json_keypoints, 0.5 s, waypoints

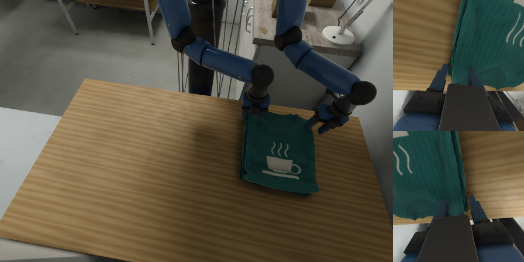R 396 124 93, 4 11 -99, -32 -94 -12, 51. L 479 363 94, -4 -12 -99, -31 -94 12, 51. Base. Camera 836 -190 787, -50 10 -86, 13 99 3
{"right": {"points": [391.1, 110.5, 212.5, 407.5, 157.0, 97.6, 385.2, 90.6, 89.1]}, "left": {"points": [483.6, 377.1, 212.9, 467.7, 329.7, 98.2, 490.0, 396.7, 89.4]}, "base": [0.0, 0.0, 0.000]}

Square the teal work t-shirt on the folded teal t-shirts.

{"right": {"points": [392.1, 110.3, 179.6, 408.6, 157.0, 64.7, 386.2, 90.6, 56.2]}, "left": {"points": [483.5, 377.3, 180.1, 467.7, 330.0, 65.3, 490.0, 397.0, 56.6]}, "base": [0.1, 0.0, 0.000]}
